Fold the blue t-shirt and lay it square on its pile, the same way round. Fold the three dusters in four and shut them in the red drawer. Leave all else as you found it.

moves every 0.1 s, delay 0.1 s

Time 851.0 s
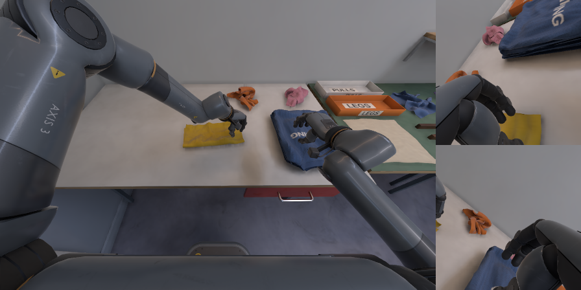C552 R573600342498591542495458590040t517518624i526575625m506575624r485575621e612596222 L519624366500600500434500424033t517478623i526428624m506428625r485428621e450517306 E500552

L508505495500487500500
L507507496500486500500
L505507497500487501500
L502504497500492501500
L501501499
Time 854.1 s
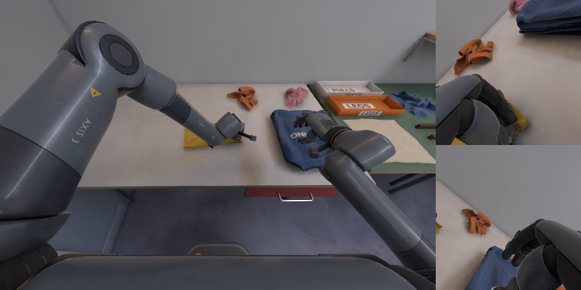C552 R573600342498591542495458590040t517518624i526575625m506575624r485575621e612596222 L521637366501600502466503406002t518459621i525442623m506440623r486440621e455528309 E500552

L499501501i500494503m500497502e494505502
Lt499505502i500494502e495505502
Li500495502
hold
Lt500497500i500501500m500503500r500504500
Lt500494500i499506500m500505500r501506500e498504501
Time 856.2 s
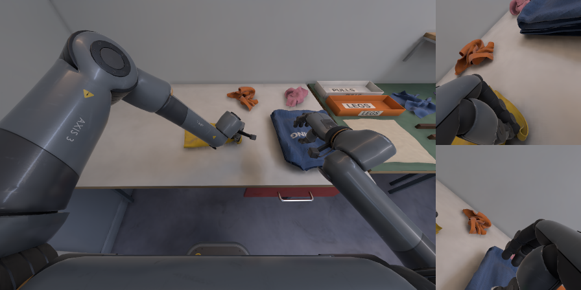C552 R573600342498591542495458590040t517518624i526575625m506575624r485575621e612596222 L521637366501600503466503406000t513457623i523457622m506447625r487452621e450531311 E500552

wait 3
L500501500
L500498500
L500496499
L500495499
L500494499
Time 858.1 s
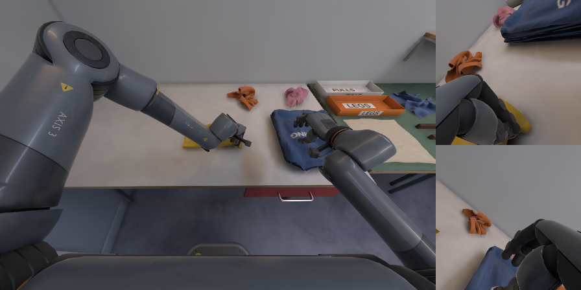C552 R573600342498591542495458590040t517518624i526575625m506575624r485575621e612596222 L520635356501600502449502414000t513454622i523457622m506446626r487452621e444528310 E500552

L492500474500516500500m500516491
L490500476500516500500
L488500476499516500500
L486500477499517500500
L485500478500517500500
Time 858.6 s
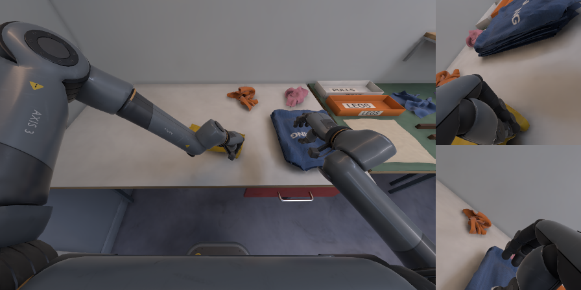C552 R573600342497591542495458590040t517518624i526575625m506575624r485575621e612596222 L515635342501600501425502434000t513453622i523457622m506446627r487452621e432528309 E500552

L484500479500516500500
L483500480500516500500
L481500481500515500500
L480500483499514500500
L479500484499514500500
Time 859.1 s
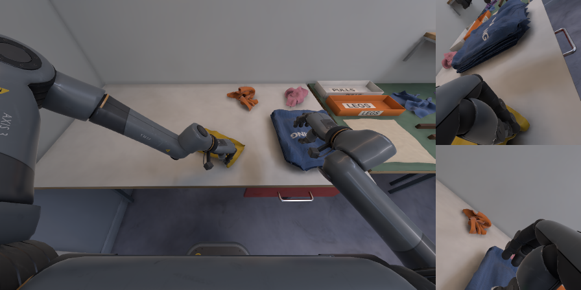C552 R573600342497591542495458590040t517518624i526575625m506575624r485575621e612596222 L505635330502600501408502461000t513453622i523456622m506446627r487452621e416529304 E500552

L478501485500514500500
L476501487500513500500
L476500488500512501500
L475500490500511501500
L475500492500511500500
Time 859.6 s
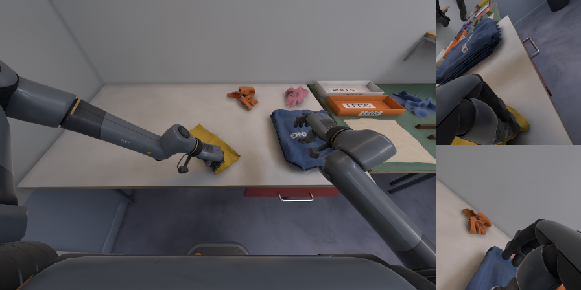C552 R573600342498591542495458590040t517518624i526575625m506575624r485575621e613596222 L493635323502600501402502482000t513453622i523456622m506446627r487452621e407529299 E500552

L474500495499510500500
L474500497499508500500
L476500497500507501500
L480501496500506501500
L486500494
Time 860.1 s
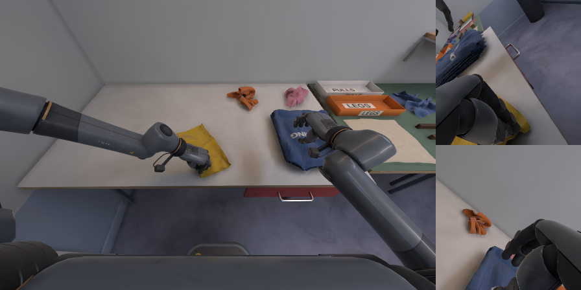C552 R573600342498591542495458590040t517518624i526575625m506575624r485575621e612596222 L479635320502600500400502499000t513453622i523456623m506445627r487452621e398528291 E500552

L490500491
L492500488500499500500
L493500485500498500500
L494500483500498500500
L495500484
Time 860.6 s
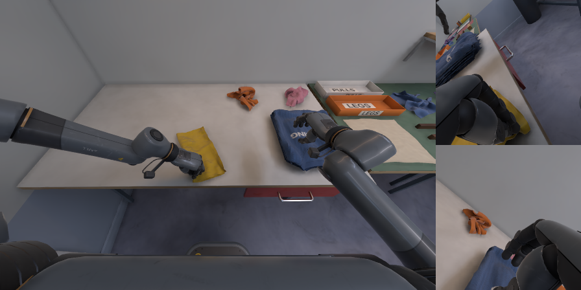C552 R573600342498591542495458590040t517518624i526575625m506575624r485575621e612596222 L475635314502600500400502498000t513453622i523456623m506445627r487452621e394527287 E500552

L497500490500499500500
hold
L500500500
hold
L499500499
L494500495500503500500e494503494
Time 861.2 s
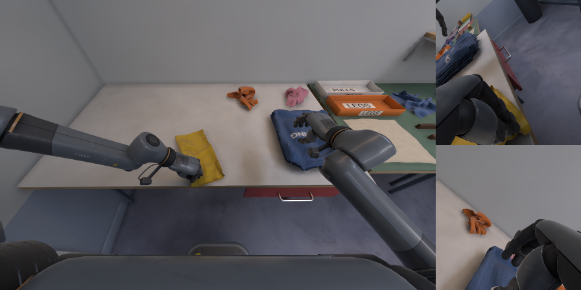C552 R573600342498591542495458590040t517518624i526575625m506575624r485575621e612596222 L474635311502600500400502496000t513453622i523456623m506445627r487452621e392527284 E500552

L488500491500505500500e490505489
L486501489500505500500e489505487
L486501488500505500500e489505486
L488501489500506500500e490505487
L489501490500505500500e491505488
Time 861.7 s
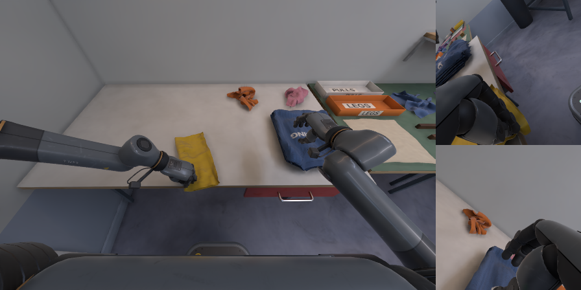C552 R573600342498591542495458590040t517518624i526575625m506575624r485575621e612596222 L468635305502600500400502505000t513453622i523456623m506445627r487452621e387529278 E500552

L490501490499505500500t509468481e492505489
L491501491499504500500e493504490
L494501495500503501500e495501494
L498500498e498499498
hold
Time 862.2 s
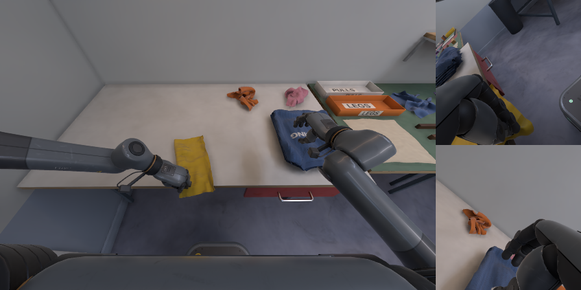C552 R573600342498591542495458590040t517518624i526575625m506575624r485575621e613596222 L463636301502600500401502512000t513452622i523456623m506445627r487452621e383531273 E500552

hold
L500501500t509469482m500515492
Lt507480489i500506497m500508495r500495501
Lt504503499i501490501m500494500r499485501
L500500500t502520502i502480503m500489499r498483500e497505497
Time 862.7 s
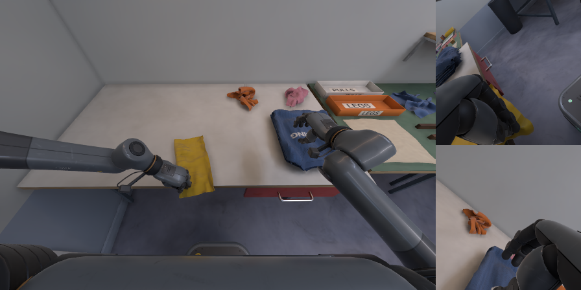C552 R573600342498591542495458590040t517518624i526575625m506575624r485575621e612596222 L463636301501600500401501513000t513452621i523455623m506445626r487449621e383531273 E500552

L499501500t502523502i502480502m500489499r499489499e495507495
Lt503518502i501486501m500491498r499492499
L499500500t502508501i501493500m500496499
L499498500500499499500
L498491501500496499500t501501500e493502487
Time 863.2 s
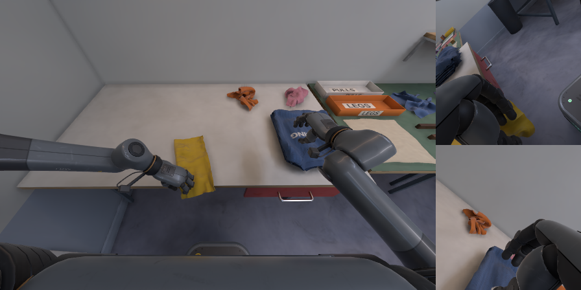C552 R573600342498591542495458590040t517518624i526575625m506575624r485575621e612596222 L463636301502600500401502512025t516475623i525434625m506432624r486432621e382533272 E500552

L495482501500494499500e490499478
L492475503500492499500i500499500e490495473
L490471504500491499500e491494469
L488474506500489499500
L487478508500486499500
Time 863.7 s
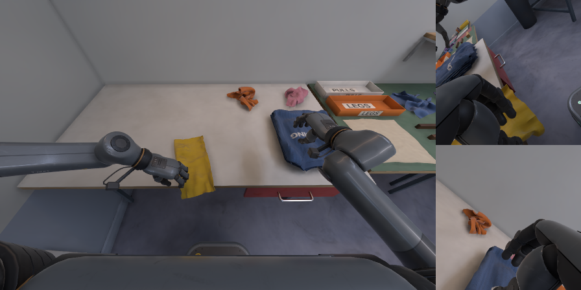C552 R573600342498591542495458590040t517518624i526575625m506575624r485575621e612596222 L459625303503600500400503498026t517475623i525432625m506432624r486432621e377532260 E500552

L484481512500484499500
L482482514500484499500
L480483516500484499500
L480484518500484499500
L480484519500484499500
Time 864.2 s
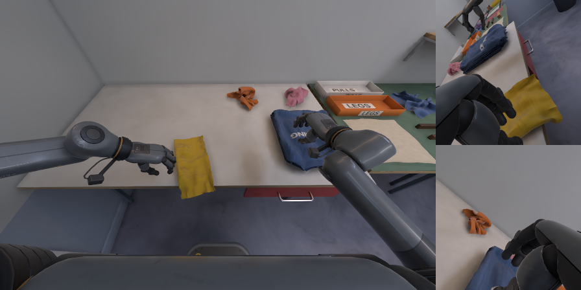C552 R573600342498591542495458590040t517518624i526575625m506575624r485575621e612596222 L450615310505600502405505469026t517475623i525432625m506432624r486432621e375530245 E500552

L481485520500484499500
L482486519501484499500
L484487518501484499500
L487488517500485499500
L489489517500485499500
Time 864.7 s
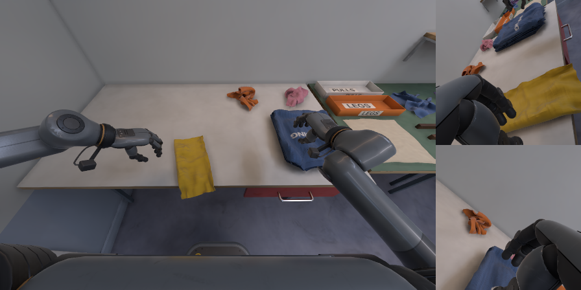C552 R573600342498591542495458590040t517518624i526575625m506575624r485575621e612596222 L440607320506600504419507442026t517475623i525432625m506432624r486432621e375529237 E500552

L490490517501486499500
L491490516501486499500
L492491516501486499500
L492491517501486499500
L493492517500486499500
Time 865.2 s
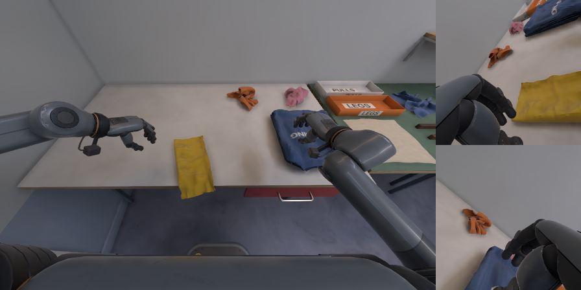C552 R573600342498591542495458590040t517518624i526575625m506575624r485575621e612596222 L435602330506600507437509423026t517475623i525432625m506432624r486432621e375529237 E500552

L495493516500487500500
L497496510500492500500
hold
L500500500
hold
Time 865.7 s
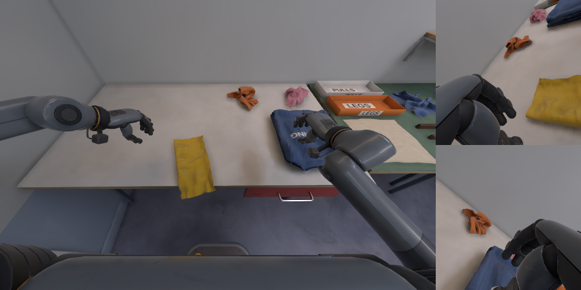C552 R573600342498591542495458590040t517518624i526575625m506575624r485575621e612596222 L433600335505600507450509414026t517475623i525432625m506432624r486432621e375528239 E500552

hold
B493500500
B482500500
B469500500
B458500501
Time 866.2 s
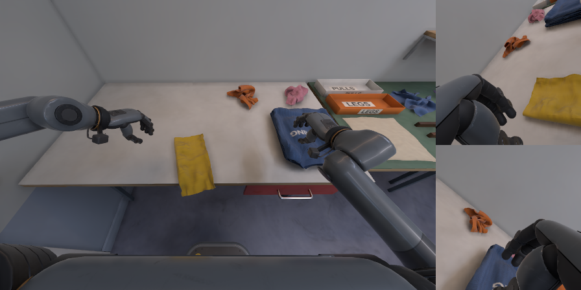C552 R573600341498591542495458591040t517518624i526575625m506575624r485575621e612596222 L433600335505600507450508414026t517475623i525432625m506432624r486432621e375528239 E500552

L500498496501499500500 B448500501
B441500501
B437500501
L500499499 B436500501
B438500501
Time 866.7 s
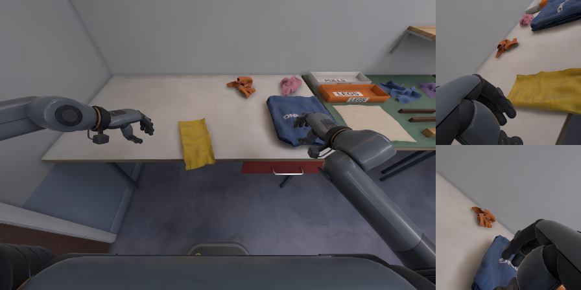C552 R573600342498591542495458590040t517518624i526575625m506575624r485575621e612596225 L433600335505600508451509414026t517475623i525432625m506432624r486432621e375528243 E500552

B443500501
B450500500
B459500500
B470500500
B482500500
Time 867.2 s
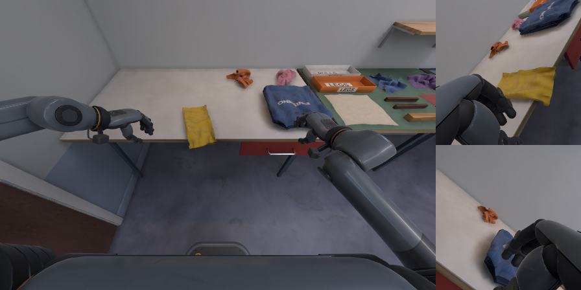C552 R573600342498590543495457590040t517518624i526575625m506575624r485575621e612596224 L433600335505600508451509414026t517475623i525432625m506432624r486432621e375528242 E500552

hold
hold
hold
hold
hold
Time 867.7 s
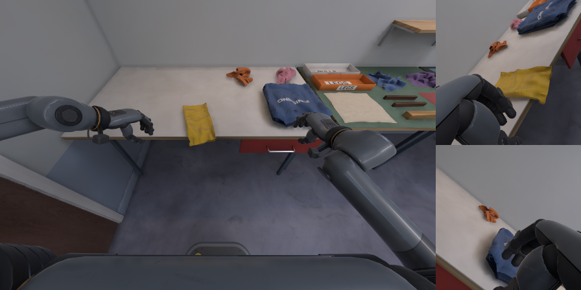C552 R573600341498591542495458591040t517518624i526575625m506575624r485575621e612596221 L433600335504600508451509414026t517475623i525432625m506432624r486432621e375528239 E500552

hold
hold
hold
R504517499502501500500t500502500i500499500r500498500
R509533498505502500500t500506499i500496499m500499499
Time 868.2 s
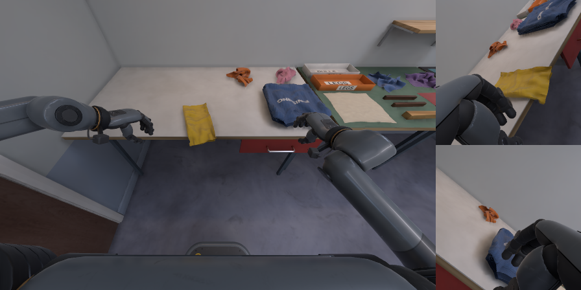C552 R574602341498590543495457590040t517519624i526575625m506575624r485575621e611597220 L433600335505600508451509414026t517475623i525432625m506432624r486432621e375528239 E500552

R511540497506502500500t500502500i500498500m500498500
R510540498506502500500t500505499i500497499
R508540499506502500500t500499500i500501500
R507538500506502500500
R506537500505502500500
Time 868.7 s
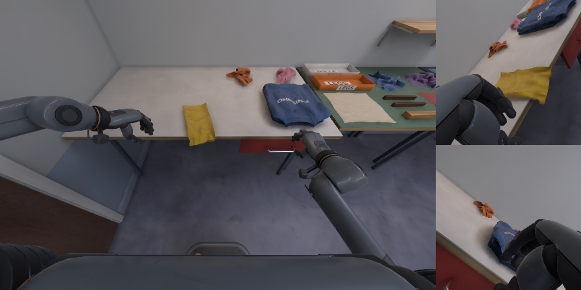C552 R578621341499585552498448585034t517523623i526572624m506573624r485573621e599605210 L433600335504600508451509414026t517475623i525432625m506432624r486432621e375528239 E500552

R505537501505501500500
R505536504505501500500
R505535508504501500500
R506534513504500500500
R507533516504500500500
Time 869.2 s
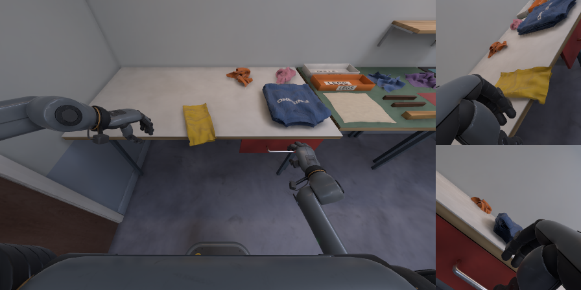C552 R581641344500580560500440580036t517521623i526573624m506573624r485573621e584614207 L433600335504600508451509414026t517475623i525432625m506432624r486432621e375528239 E500552

R507532520504500500500
R506529520503500501500
R504518513502500500500
hold
R500500500
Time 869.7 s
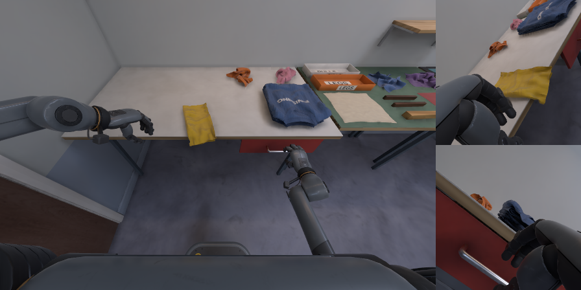C552 R583654353500577564500436577036t517521623i526573624m506573624r485573621e576620217 L433600335504600508451509414026t517475623i525432625m506432624r486432621e375528239 E500552

hold
hold
hold
R498502507t500504500i500496500m500495500r500496500
R496504514499500500500
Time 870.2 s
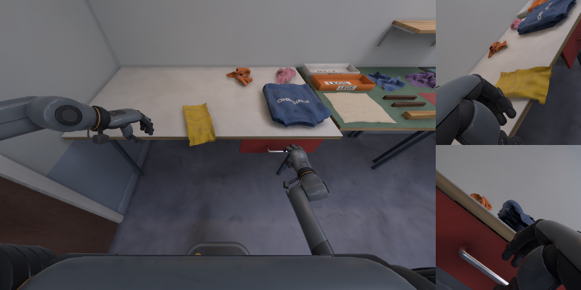C552 R583654353500577564500436577035t517521623i526573624m506573624r485573621e576620217 L433600335504600508451509414026t517475623i525432625m506432624r486432621e375528239 E500552

R496505516t500499500i500501500m500501500
R497506514499500500500t501507499i500497500m500499500
R498507511t500501500i500498500
R499507510t500505499i500497499
R500507509t501514497i499492498m500494499
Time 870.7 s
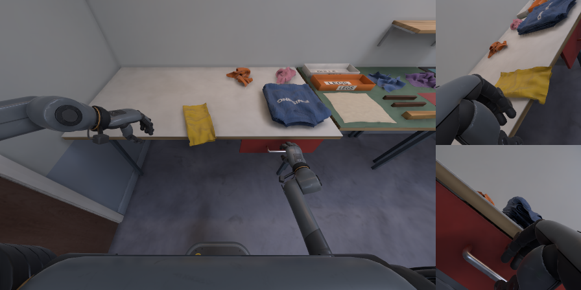C552 R582657360500578563500437578026t517527623i525568624m506569624r485569621e574622225 L433600335504600508451509414026t517475623i525432625m506432624r486432621e375528239 E500552

R500508509t500501500i500499500m500499500
R500509508t500494501i500503501m500501500
R500509507t499491502
R501510506
R501510504
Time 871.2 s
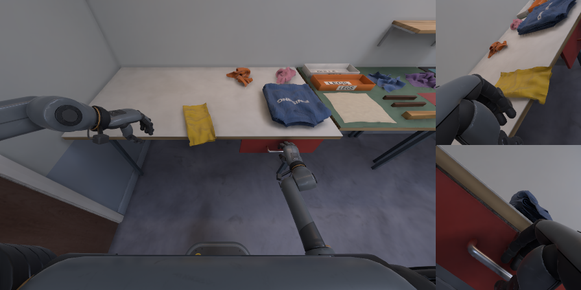C552 R582662365500577563499437577026t517526623i525568624m506568624r485569621e572623230 L433600335504600508451509414026t517475623i525432625m506432624r486432621e375528239 E500552

R500506502
R500502501
hold
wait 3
Rt500505500i500496500m500496500r501494500
hold
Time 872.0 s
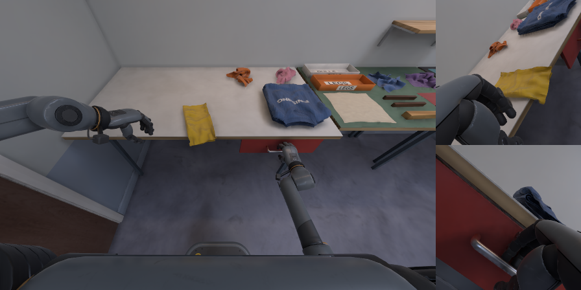C552 R582664366500577563499437577027t517525623i525569624m506568624r485569621e571623232 L433600335504600508451509414026t517475623i525432625m506432624r486432621e375528239 E500552

Rt500505500i500496500m500496500r501494500
Rt500504500i500496500m500496500r501494500
Rt500503500i500496500m500496500r501494499
Rt500504500i500496500m500495500r500499499
Rt500504500i500496500m500495500
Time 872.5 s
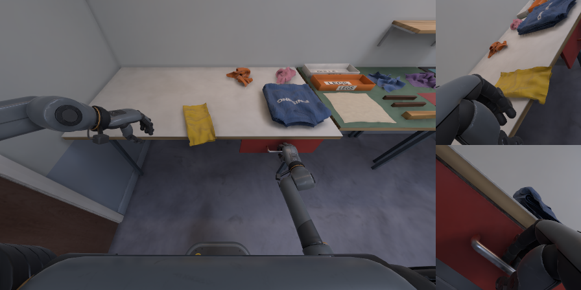C552 R582664366500577563499437577012t517533623i525561624m506561624r486562622e571623232 L433600335505600508451509414026t517475623i525432625m506432624r486432621e375528239 E500552

R500500499t500504500i500496500m500495500
Rt500504500i500495500m500501500
Rt500504500i500501500
Rt500504500
Rt500504500
Rt501505498i500494499m500497499
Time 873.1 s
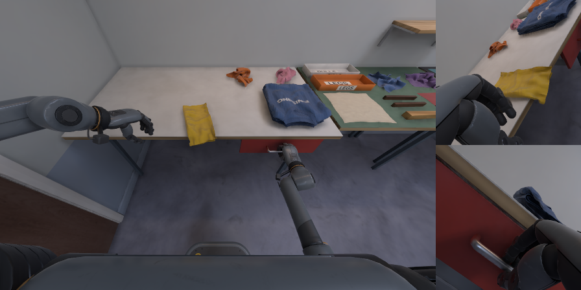C552 R582664366500578563499437578005t517539624i525560625m506561625r486563621e571623232 L433600335505600508451509414026t517475623i525432625m506432624r486432621e375528239 E500552

Rt502518492i499486495m500493497r500497499
Rt504530484i498479492m500489495r500494498
Rt505532482i498479491m500489495
Ri498480491r500494498
R500496499500500500500t505528484i498480490r500494498
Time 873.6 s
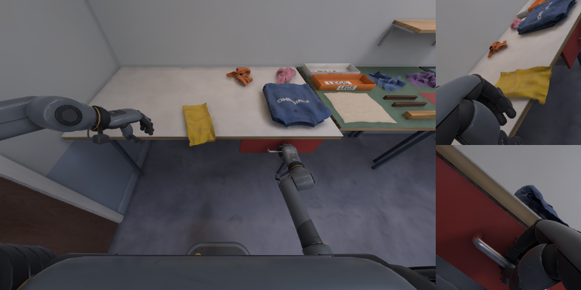C552 R582665366500578563499437578000t517545621i524557624m506556623r486561621e571623232 L433600335504600508451509414026t517475623i525432625m506432624r486432621e375528238 E500552

hold
hold
R500495494
R500495490
R500494487t506528484i498480491
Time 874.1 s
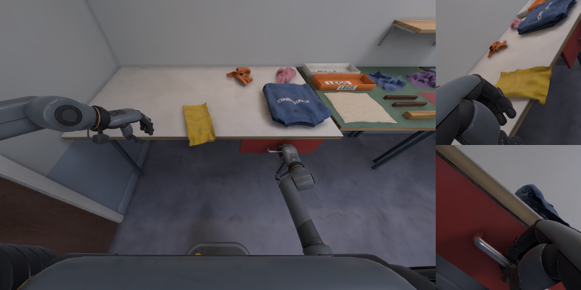C552 R582666365500578562500438578000t516546621i524557624m506556623r486561621e571623231 L433600335504600507451509414026t517475623i525432625m506432624r486432621e375528238 E500552

R500494484
R500494483
R500494484
R501494484501501500500 L500499498
R500494484
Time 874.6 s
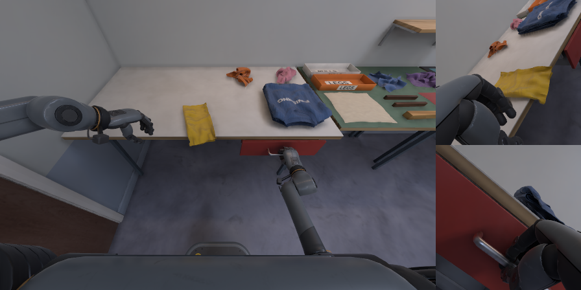C552 R582666360500578562500438578000t516546621i524557624m506556623r486561621e572623227 L433600335504600507451509414026t517475623i525432625m506432624r486432621e375528238 E500552

R500494484 L499499497
R500494485
R500494489
hold
hold
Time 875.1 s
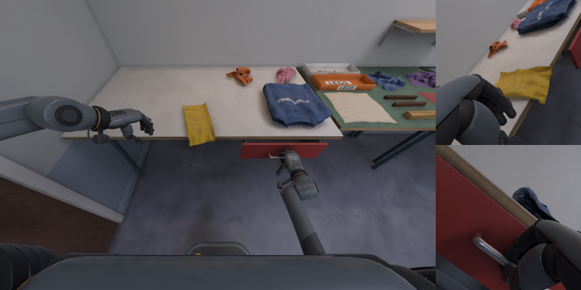C552 R582666356500578562500438578000t516546621i524557624m506556623r486561621e571622222 L433600335504600507451509414026t517475623i525432625m506432624r486432621e375528238 E500552

R500496487
R500497480
R500498476
R500499476
R500499476
R500498476
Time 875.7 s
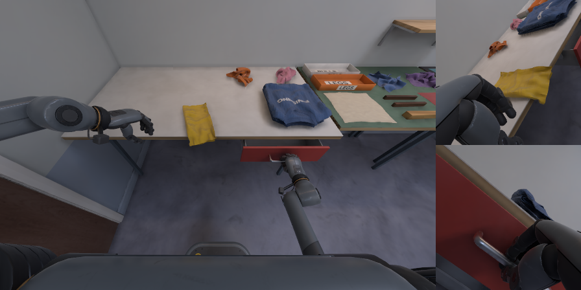C552 R582666349500578563500437578000t516547620i524557624m506556623r486561621e570621215 L433600335504600508451509414026t517475623i525432625m506432624r486432621e375528238 E500552

R500498476
R500498476
R500498476
R500498477
R500498477
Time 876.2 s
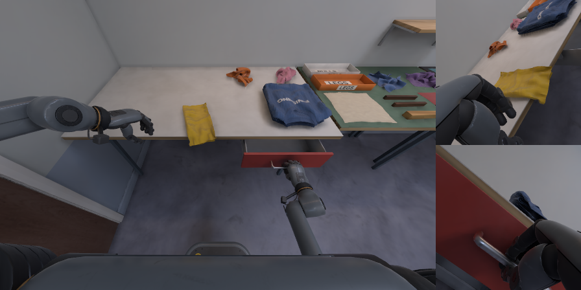C552 R582666340500578562500438578000t516547620i524557624m506556623r486561621e569619208 L433600335504600507451509414026t517475623i525432625m506432624r486432621e375528238 E500552

R500498476
R500498476
R500498476
R500498476
R499498476
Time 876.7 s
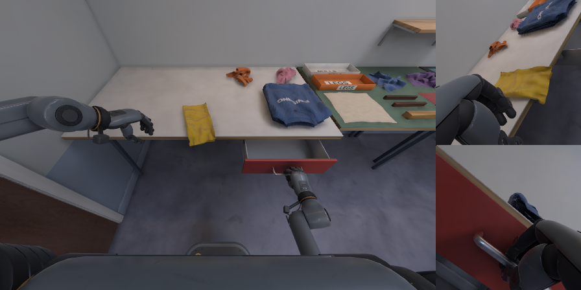C552 R582666331500578562500438578000t516547620i524557624m506556623r486561621e567616200 L433600335504600508451509414026t517475623i525432625m506432624r486432621e375528238 E500552

R499498476
R499498476
R499498477
R499498478
R499498483
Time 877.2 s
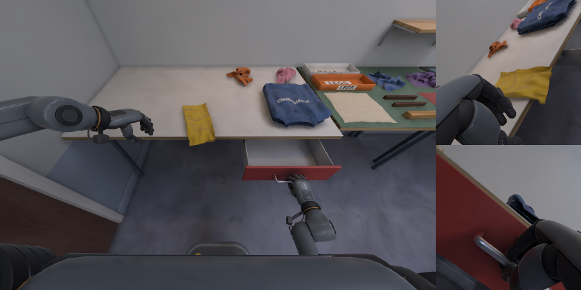C552 R582666321500578563501437578000t516547620i524557624m506556623r486561621e565612193 L433600335504600508451509414026t517475623i525432625m506432624r486432621e375528238 E500552

hold
hold
hold
R499498487
R499498481
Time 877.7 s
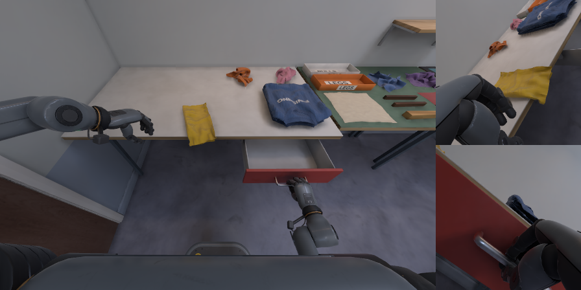C552 R582666318500578563501437578000t516547620i524558624m506556623r486561621e565611190 L433600335504600508451509414026t517475623i525432625m506432624r486432621e375528238 E500552

R499498483
hold
hold
hold
R499498487
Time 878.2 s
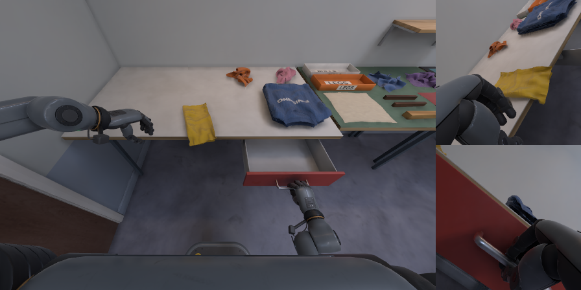C552 R582666315500578563501437578000t516548620i524557624m506556623r486561621e564609188 L433600335504600508451509414026t517475623i525432625m506432624r486432621e375528238 E500552

R499498481
R499498483
hold
hold
hold
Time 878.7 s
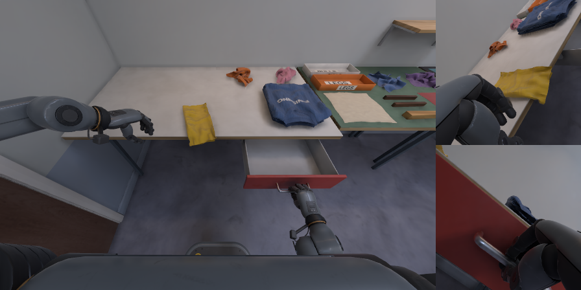C552 R582666311500578563501437578000t516548620i524557624m506556623r486561621e563607185 L433600335504600508451509414026t517475623i525432625m506432624r486432621e375528239 E500552

R499498487
R499498481
R499498483
R499498489
hold
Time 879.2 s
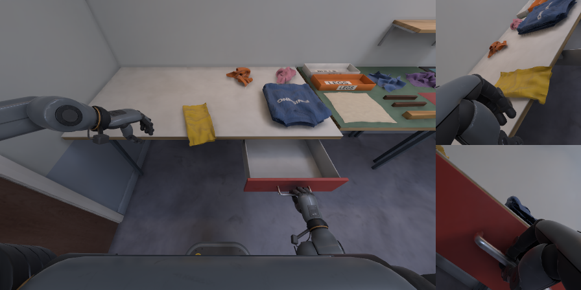C552 R582666307500578563501437578000t516548620i524558624m506556623r486561621e563605183 L433600335504600508451509414026t517475623i525432625m506432624r486432621e375528239 E500552

hold
R499498487500499499500
R499498481
R498498483
R498498489
